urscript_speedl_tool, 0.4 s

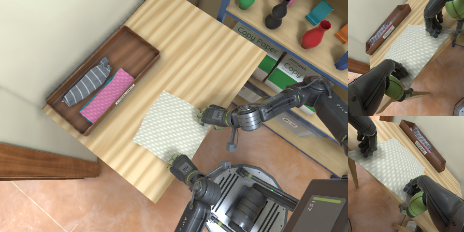R 150 917 201, 5 100 -2, -92 6 40, 39, tips 14 20 124, 21 74 125, 3 73 125, -13 74 122, -28 76 109. L 52 917 40, 4 100 -6, 64 -7 -76, 38, tips 15 -20 124, 21 -74 125, 3 -73 125, -13 -74 122, -28 -76 109. Base. Camera 933, 1 97 25, 100 -1 0

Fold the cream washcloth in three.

speedl(in_tool([0.006, -0.043, 0.003, 0.00, 0.00, 0.04]), a=5) # right
rq_move(152) # right
set_thumb([0.000, 0.000, 0.000]) # right
set_index([0.000, 0.000, 0.000]) # right
set_middle([0.000, 0.000, 0.000]) # right
set_ring([0.000, 0.000, 0.000]) # right
set_little([0.000, 0.000, 0.000]) # right
speedl(in_tool([0.000, 0.000, 0.000, 0.00, 0.00, 0.00]), a=5) # left
rq_move(153) # left
set_thumb([0.000, 0.000, 0.000]) # left
set_index([0.000, 0.000, 0.000]) # left
set_middle([0.000, 0.000, 0.000]) # left
set_ring([0.000, 0.000, 0.000]) # left
set_little([0.000, 0.000, 0.000]) # left
set_base([0.000, 0.000, 0.000])
